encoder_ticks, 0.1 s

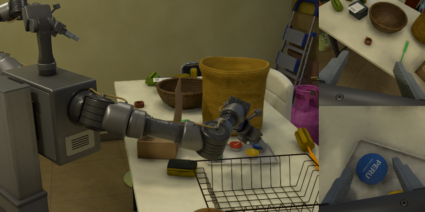R joints 66 48 -57 79 -58 -39 -74, 725 -446 36, 67 -13 -73, -19 -98 0, 69. L joints 20 118 27 129 -60 18 -39, 424 402 420, 78 -17 -60, -21 -98 1, 78. Torso joints 720. Base. Camera -706 -1352 800, 65 68 -34, 72 -70 -2
2794,2599,1404,2941,1393,1604,1204,69,2274,3391,2359,3518,1362,2254,1605,78,720,0,0,2048

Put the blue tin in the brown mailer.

2787,2595,1399,2929,1417,1607,1189,69,2274,3391,2359,3518,1362,2254,1605,78,720,0,0,2048
